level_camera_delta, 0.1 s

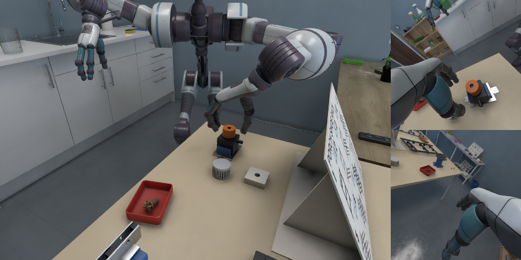R -386 258 921, 0 100 0, -11 0 -99, 119, tips 21 -14 152, 30 130 154, 6 130 155. L 109 361 651, 0 100 0, 94 0 -33, 65, tips 22 -15 153, 34 -101 155, 9 -101 155. Base. Camera 1240, 0 50 87, 100 0 0

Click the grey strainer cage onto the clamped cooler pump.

R500500500 L498508468499464500501t500500500i500499500m500500499 B500500500
